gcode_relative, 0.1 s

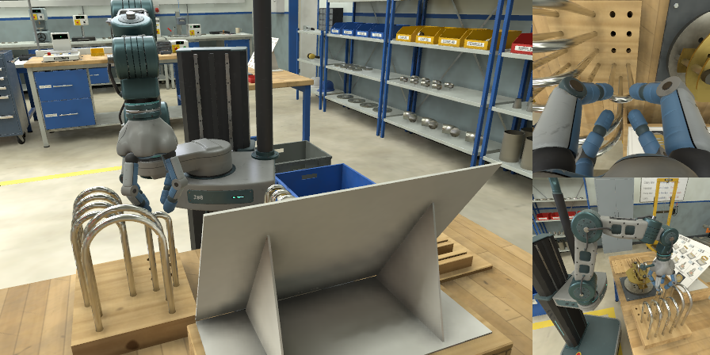R 517 -26 222, 9 3 -100, 39 92 7, 37, tips 0 -28 158, 28 0 157, 0 28 158, -28 0 157. Base. Camera 1240 204 561, -93 -3 -37, -2 100 -2

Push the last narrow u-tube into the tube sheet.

G91 G1 X-0.3 Y-0.4 Z-5.1 A0.0 B0.0 C0.0 S27.8
M100 (thumb) 0.0 2.4 0.0
M100 (index) -2.1 0.0 0.0
M100 (middle) 0.0 -2.5 0.1
M100 (ring) 1.6 0.0 0.0
